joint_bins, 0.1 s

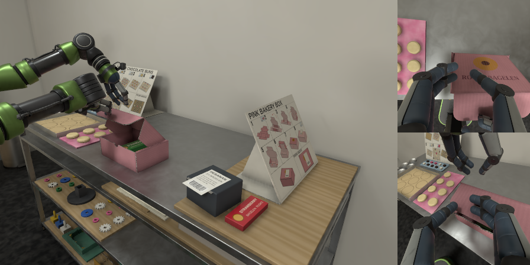R joints -18 -4 103 64 -74 37, 516 73 207, 64 59 -50, 67 -74 0, 22, tips 0 -20 146, 12 19 147, -12 19 146. L joints -3 12 101 39 -83 99, 620 122 213, 38 -1 -92, 12 -99 6, 22, tips 0 20 146, 12 -19 146, -12 -19 146. Torso joints 747. Base. Camera 190 -832 463, 62 70 -35, 76 -65 2

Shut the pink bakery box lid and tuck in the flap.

128 128 128 128 128 128 46 128 128 128 128 128 128 128 128 128 126 136 109 128 133 126 43 128 128 128 128 128 128 128 128 128 128 128 128 128
